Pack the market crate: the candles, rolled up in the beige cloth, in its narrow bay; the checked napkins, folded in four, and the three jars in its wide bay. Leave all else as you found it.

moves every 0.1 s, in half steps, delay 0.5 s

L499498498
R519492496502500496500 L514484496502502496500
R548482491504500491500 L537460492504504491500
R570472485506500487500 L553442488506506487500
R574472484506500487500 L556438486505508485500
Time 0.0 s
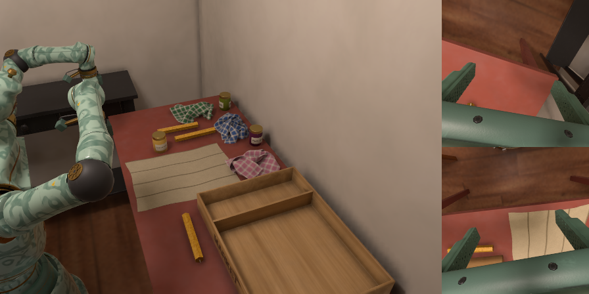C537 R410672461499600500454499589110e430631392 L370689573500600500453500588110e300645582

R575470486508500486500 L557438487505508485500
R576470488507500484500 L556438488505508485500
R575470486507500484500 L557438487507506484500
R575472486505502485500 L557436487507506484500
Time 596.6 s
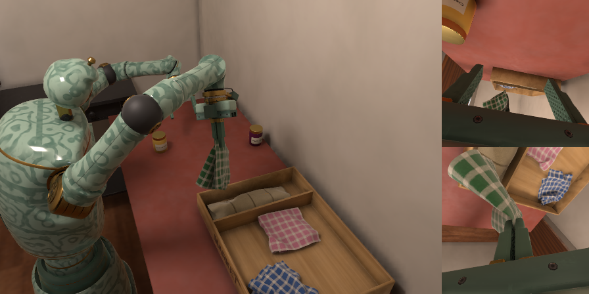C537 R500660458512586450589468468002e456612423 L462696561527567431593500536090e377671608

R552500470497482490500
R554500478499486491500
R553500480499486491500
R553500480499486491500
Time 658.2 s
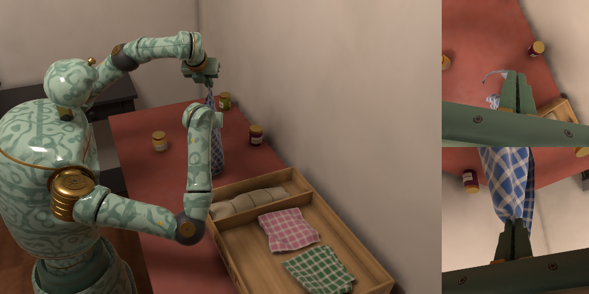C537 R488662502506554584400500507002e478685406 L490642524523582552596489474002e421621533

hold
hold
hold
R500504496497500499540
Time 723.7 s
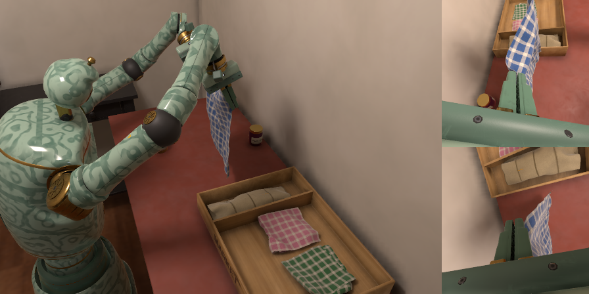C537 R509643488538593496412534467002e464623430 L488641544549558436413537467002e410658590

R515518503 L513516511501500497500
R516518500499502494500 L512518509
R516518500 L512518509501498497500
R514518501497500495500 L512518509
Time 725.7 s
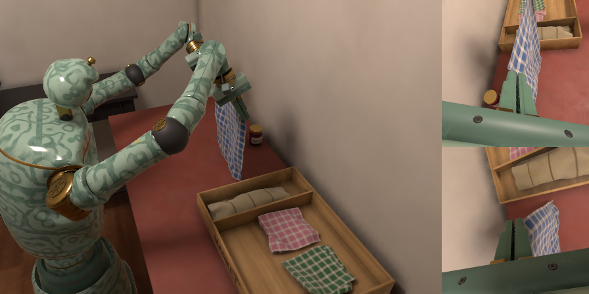C537 R518653489545589491415540467002e468629431 L495651549551557436414541468002e411664590

hold
R491512496 L491512496499500503500
R484526493499500503500 L483526494
R479532492499500505500 L479532492499500505500
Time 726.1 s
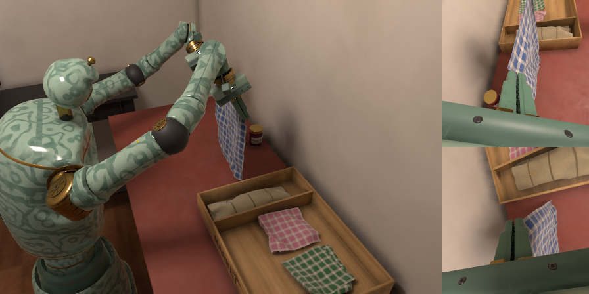C537 R518653489545589491415540467002e468629431 L495651549551557436414541468002e411664590

R479532492499502505500 L479530492499500505500
R476530491499502505500 L476530491497500506500
R475528489498500508500 L475528489497500506500
R473526490498500508500 L475526489497500506500
R475526489498500508500 L473526490498500508500
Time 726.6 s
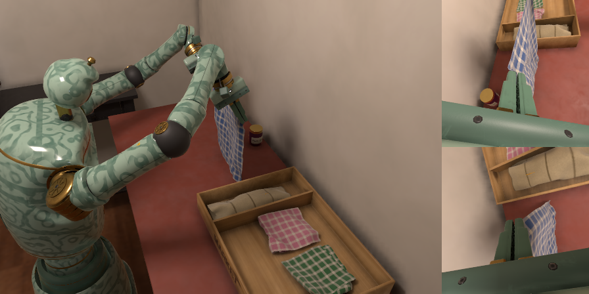C537 R516657488544589491414539467002e470631428 L493655548550558436414539468002e409668592

R475526489497500506500 L473526490498500508500
R473526490495500507500 L473526490496502509500
R467530487496500509500 L470530488496502509500
R464534486498500508500 L464534486498500508500
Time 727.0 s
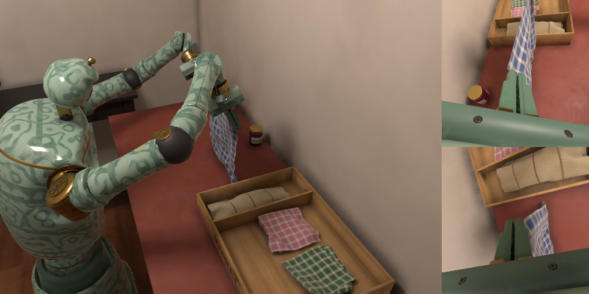C537 R511663486540591489412534467002e471633425 L488661546548559435412534467002e405672595

R461536486498500508500 L461538486497500506500
R460538484498500508500 L460538484497500506500
R460538484498500508500 L461538486496500509500
R463538484496502509500 L461536486496502509500
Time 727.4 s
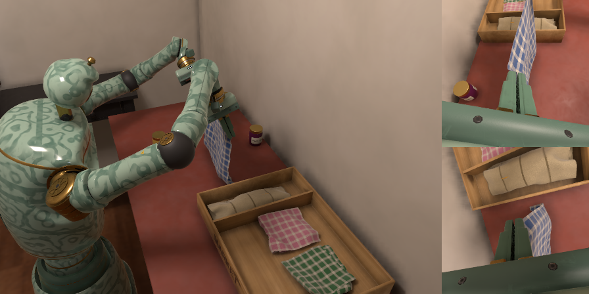C537 R506669484535593487411529466002e473635422 L483667544544560433410528466002e401675597

R460536484496500509500e503508489 L460538484496502509500e475526508
R459538485496500509500 L459538485496500509500
R458538483496500509500 L458538483496500509500
R458540483497500511500 L458538483496500509500
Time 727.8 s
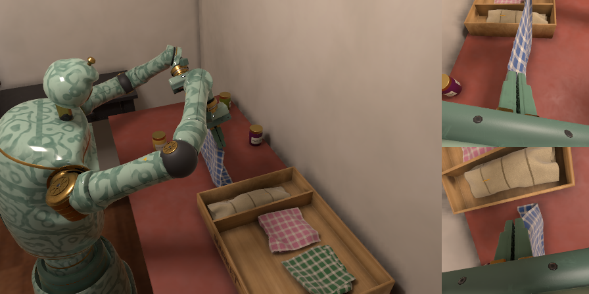C537 R499676482531594486409524465002e474638419 L476674542542561433409524465002e396679600

R456538484497500511500 L458538483498502508500
R458538483496500509500 L458538483496502509500
R460532484496500509500 L460532484496500509500
R461526486496500509500 L461528486497500511500
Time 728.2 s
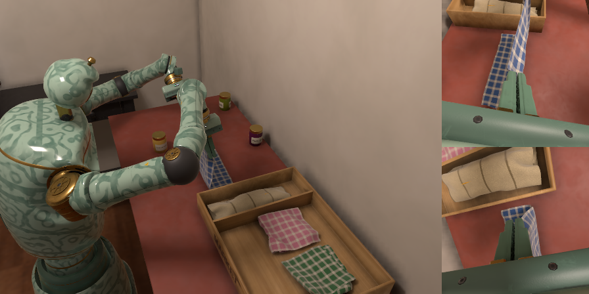C537 R491684478525595483408518465002e475641416 L468682539538562431408517465002e390683602

R461522486496500509500 L461524486497500511500
R461522486496502509500 L460524484496502509500
R460524484497500511500 L460522484496502509500
R460524484497500511500 L461522486496500509500
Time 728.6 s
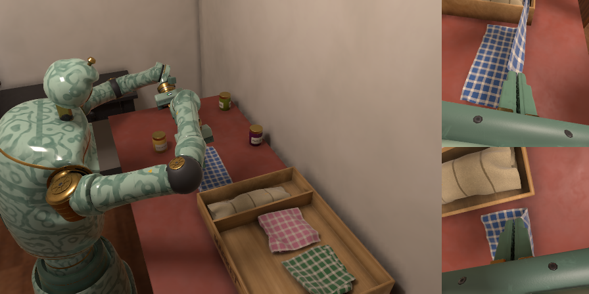C537 R481693475518596481407510464002e477647413 L458691535533562429407510465002e382687604

R467516487 L467514487
R471506489 L471508489
R473502490 L473504490
R472504488 L472504488
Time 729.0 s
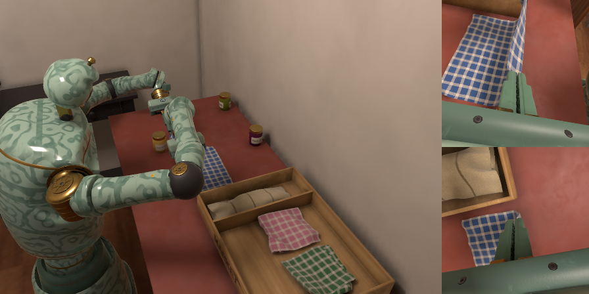C537 R473698472511597478407503464002e478651412 L450696532529563428406503465002e376688606

R472504488 L472504488
R475504489 L476502491
R484502493 L484502493
L494500497
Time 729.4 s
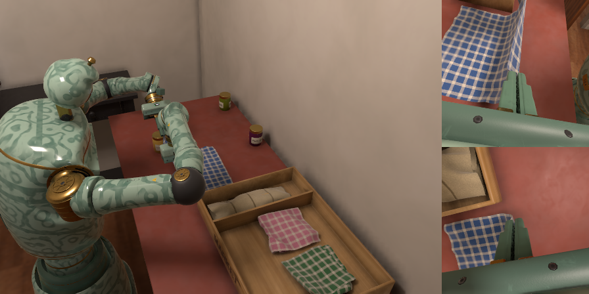C537 R467700469509597478407501464002e479654411 L444699530528563427407500464002e371688607

hold
hold
hold
hold
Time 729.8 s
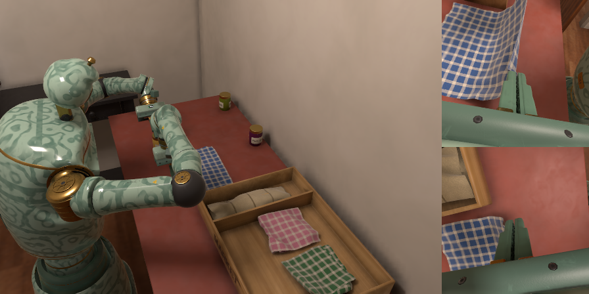C537 R462701467509597478407501464002e479655411 L439699528528563427407500465002e368687607

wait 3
Le498478504
Le493456509
Le492448510
Le492452507
Le496454505
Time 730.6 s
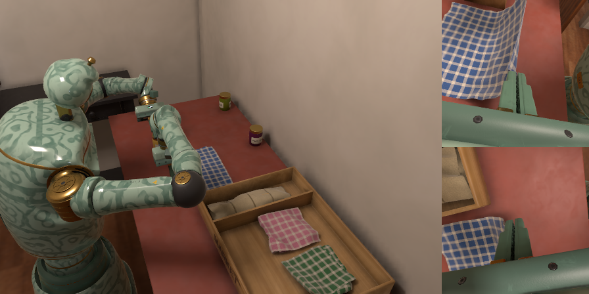C537 R462702467509597478407500464002e479655411 L439700528528563427406500465002e368687607

Le497456502
Le497460502
Le497460499
L497500499501500502500e500462500
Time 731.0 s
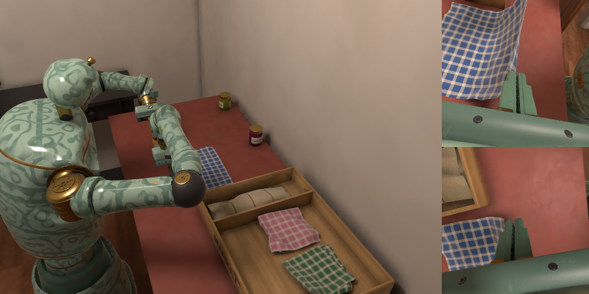C537 R462702467509597478407500464002e479655411 L439700528528563427406500465002e366678609

Le500462500
Le501460497
Le500458496
R497498499 Le500458496
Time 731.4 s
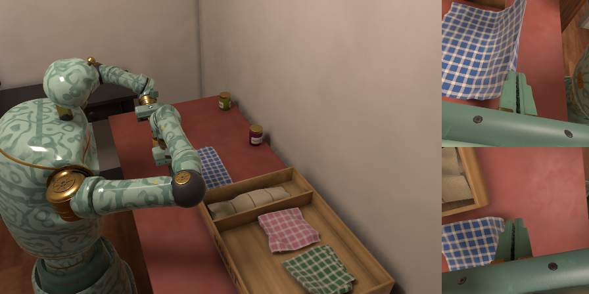C537 R462702467509597477407500464002e479655411 L439700528528562427407500465002e365670610

L498502501
hold
hold
hold
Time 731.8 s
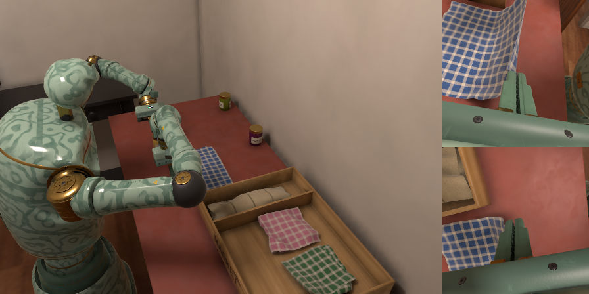C537 R463701467509597478407500464002e478654411 L439699528527563427406500465002e365661609

hold
hold
R516498507501500502500 L516500507
R531496514 L532500516
